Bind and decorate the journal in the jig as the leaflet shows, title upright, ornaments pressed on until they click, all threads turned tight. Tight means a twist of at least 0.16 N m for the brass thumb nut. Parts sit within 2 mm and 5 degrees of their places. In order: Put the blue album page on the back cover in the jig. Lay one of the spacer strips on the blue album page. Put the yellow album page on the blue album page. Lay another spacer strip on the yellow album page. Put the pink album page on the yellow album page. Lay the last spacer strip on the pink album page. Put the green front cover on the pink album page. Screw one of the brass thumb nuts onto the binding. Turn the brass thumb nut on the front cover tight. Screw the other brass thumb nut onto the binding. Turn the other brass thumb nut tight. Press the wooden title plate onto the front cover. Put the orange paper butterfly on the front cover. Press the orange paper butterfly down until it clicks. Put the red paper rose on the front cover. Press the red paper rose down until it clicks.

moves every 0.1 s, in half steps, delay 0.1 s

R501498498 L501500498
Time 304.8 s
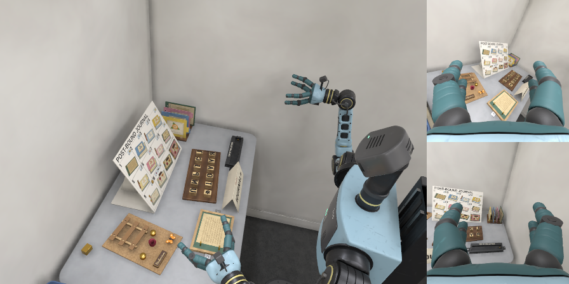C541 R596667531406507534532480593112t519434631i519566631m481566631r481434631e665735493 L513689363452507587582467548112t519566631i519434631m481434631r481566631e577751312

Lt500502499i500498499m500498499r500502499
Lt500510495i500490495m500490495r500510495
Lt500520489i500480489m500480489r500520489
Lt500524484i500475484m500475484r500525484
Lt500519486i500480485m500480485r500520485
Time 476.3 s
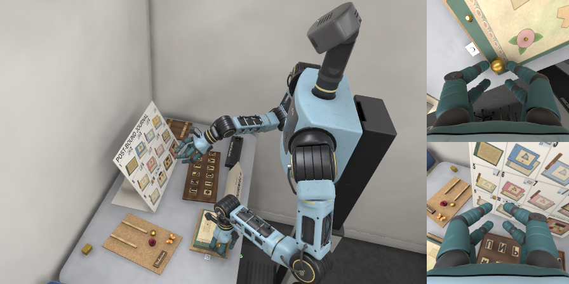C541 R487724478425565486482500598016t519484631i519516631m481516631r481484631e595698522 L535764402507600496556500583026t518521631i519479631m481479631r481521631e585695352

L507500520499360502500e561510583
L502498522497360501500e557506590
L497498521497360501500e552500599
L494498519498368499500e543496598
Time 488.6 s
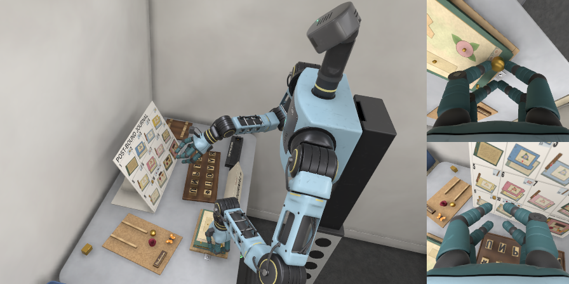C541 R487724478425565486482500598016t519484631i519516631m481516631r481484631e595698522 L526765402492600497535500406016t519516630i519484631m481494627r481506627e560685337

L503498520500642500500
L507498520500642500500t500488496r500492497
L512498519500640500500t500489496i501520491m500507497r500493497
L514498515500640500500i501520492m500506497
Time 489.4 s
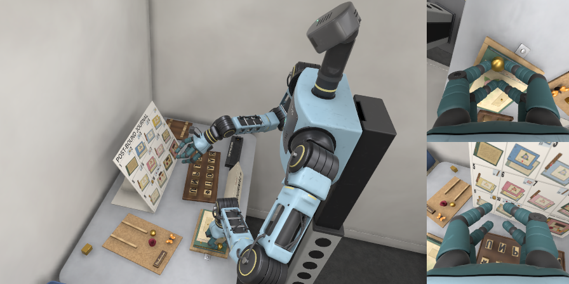C541 R487724478425565486482500598016t519484631i519516631m481516631r481484631e595698522 L530765408498600508403500476017t519516630i519483631m481494627r481506627e547678336

L521498496500640500500i501516494m500503499r500497499
L518498492500634500500t499492497i501514495m500501499r500499499
L514498492500594500500i501514495
L507498495500550500500i501514495
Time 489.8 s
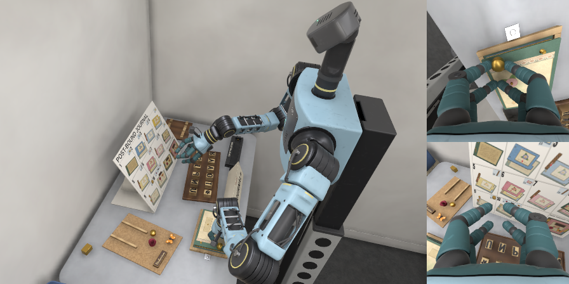C541 R487724478425565486482500598016t519484631i519516631m481516631r481484631e595698522 L533765408504600507416500555017t519517631i519484631m481493627r481507627e541674337

Lt500491497i501515494m500504499r500496498
Lt500488496i501517493m500506498r500494498
Lt500487496i501519492m500508497r500492497
L502498501500498500500t500490496i501514494m500505497r500494497
L499498502500492500500t500497499i500505498m500501499r500498499
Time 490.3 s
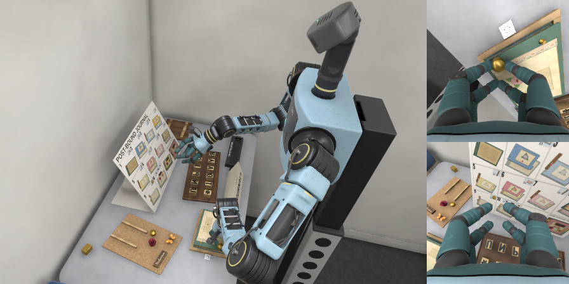C541 R487724478425565486482500598016t519484631i519516631m481516631r481484631e595698522 L534765407505600506424500566017t518517631i519484631m481494627r481506627e540674337

L499498502500484500500t500501500i500499500m500498500r500502500
L495498504500466500500t500503500i500497500m500497500r500504500
L494498506500444500500t500504500i500496500m500496500r500505500
L489500507500414500500
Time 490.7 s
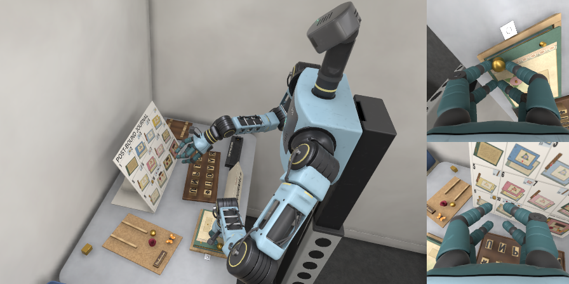C541 R487724478425565486482500598016t519484631i519516631m481516631r481484631e595698522 L533764407505600506419500559021t518519631i519482631m481492627r481508627e540674337

L487500506500388500500t500501500r500502500
L484500504499372502500m500493502r500507502
L482498499499366502500i500499500m500493503r500507503
L482498495500366500500m500493503r500508503
